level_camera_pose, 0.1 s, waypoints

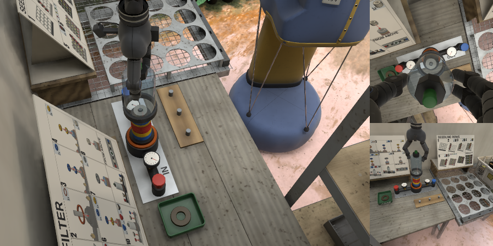R -69 653 579, 0 100 1, 3 -1 100, 75, tips 0 -52 177, 15 45 178, -15 46 178. Base. Camera 981, 6 82 56, 100 -7 0
R483663395500600501503499600075t500500500i500500500m500500500 B500500500

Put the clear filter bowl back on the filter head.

R483667395500600500493500600061t500515498i500487499m500486499
